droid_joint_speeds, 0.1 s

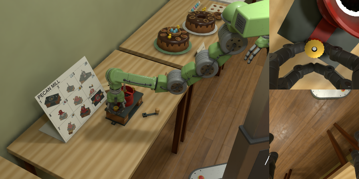R joints -2 -62 96 84 105 165 17, 342 -185 1082, 0 0 -100, 0 100 0, 126, tips 18 -74 147, 18 74 147, -18 74 147, -18 -74 147. L joints 71 31 3 65 141 121 149, 262 689 915, 5 -1 -100, -16 -99 0, 23, tips 18 19 146, 18 -20 146, -18 -5 141, -18 5 141. Torso joints 832. Base. Camera -929 876 2078, 74 -18 -64, -23 -97 1

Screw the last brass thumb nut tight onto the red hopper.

[0.00, 0.00, 0.00, 0.00, 0.00, 0.00, 0.00, 0.00, 0.000, 0.000, 0.000, 0.000, 0.000, 0.000, 0.000, 0.000, 0.000, 0.000, 0.000, 0.000, 0.00, 0.08, -0.02, -0.11, -0.01, 0.02, -0.12, 0.93, 0.000, 0.000, 0.000, 0.000, 0.000, 0.000, 0.000, 0.000, 0.000, 0.000, 0.000, 0.000, 0.000, 0.000, 0.000, 0.00]
